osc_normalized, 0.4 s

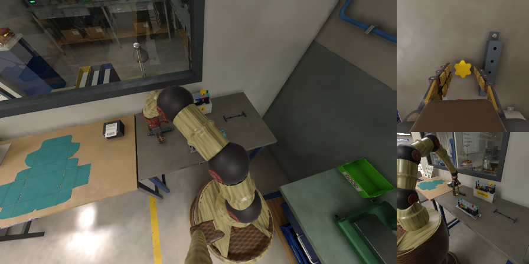R 603 283 37, -1 0 -100, 100 8 -1, 62. Base. Camera 45 174 891, 51 -17 -84, -31 -95 0

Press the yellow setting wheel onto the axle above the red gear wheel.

[-0.001, -0.002, -0.059, 0.000, 0.000, 0.000, 0.07, 0.000, 0.000, 0.000]
